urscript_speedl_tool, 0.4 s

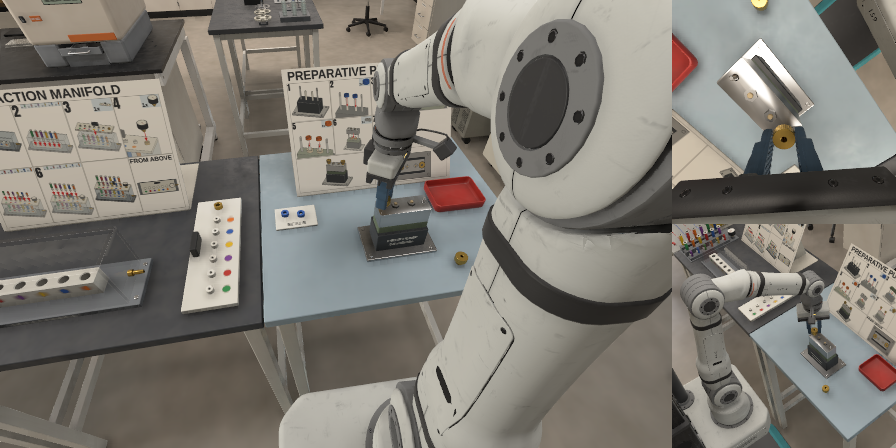R 96 432 463, 0 100 0, -43 0 -90, 25. Camera 1423, 0 74 67, 100 0 0

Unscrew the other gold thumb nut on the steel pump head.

speedl(in_tool([-0.001, 0.000, 0.000, 0.00, 0.00, -2.22]), a=5)
rq_move(207)
